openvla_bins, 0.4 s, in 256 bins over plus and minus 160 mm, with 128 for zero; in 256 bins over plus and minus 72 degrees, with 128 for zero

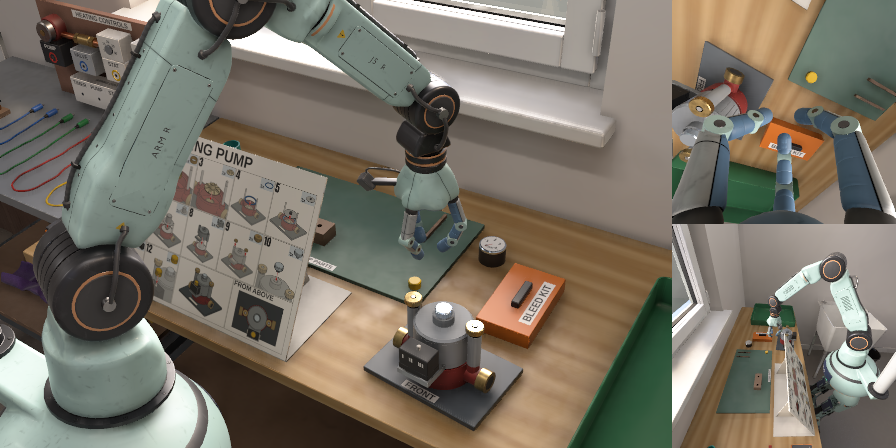R 143 30 1268, 8 80 60, 63 -51 59, 30, tips 0 -24 146, 19 11 146, -19 12 146. Base. Camera 936, -7 -80 -59

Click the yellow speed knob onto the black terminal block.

119 146 194 127 128 129 57 128 128 128 128 128 128 128 128 128 128 128 128
